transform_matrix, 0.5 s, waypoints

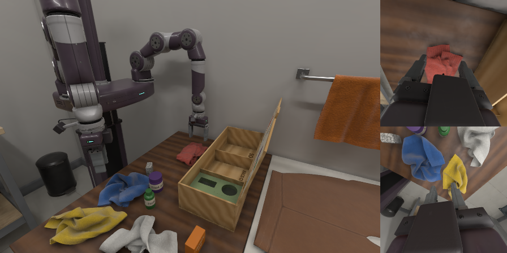R 333 -318 191, 0 0 -100, 71 -70 0, 36. L 399 216 66, 0 0 -100, 100 0 0, 82. Base. Camera 813 -585 532, -46 79 -41, 87 50 -1
right matrix: 0.701 0.714 0.002 0.333 0.714 -0.701 0.002 -0.318 0.003 0.000 -1.000 0.191; gripper: 0.036
left matrix: 0.005 1.000 0.005 0.399 1.000 -0.005 -0.002 0.216 -0.002 0.005 -1.000 0.066; gripper: 0.082
base: 0.000 0.000 0.000

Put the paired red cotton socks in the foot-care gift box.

left matrix: 0.005 1.000 0.012 0.401 1.000 -0.005 0.008 0.222 0.008 0.012 -1.000 0.017
